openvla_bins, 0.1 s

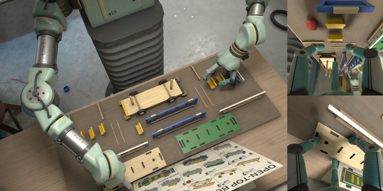R -102 313 841, 5 46 89, 91 -38 15, 83, tips 0 -52 146, 42 24 147, -41 23 147. L 296 -78 928, -32 56 77, 76 63 -15, 64, tips 0 40 147, 34 -20 147, -34 -20 147. Base. Camera 914, -9 -44 -89

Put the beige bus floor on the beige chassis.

128 127 127 128 128 128 121 128 128 128 128 128 128 128 128 128 128 128 128 128 128 128 115 128 128 128 128 128 128 128 128 128 128 128 128
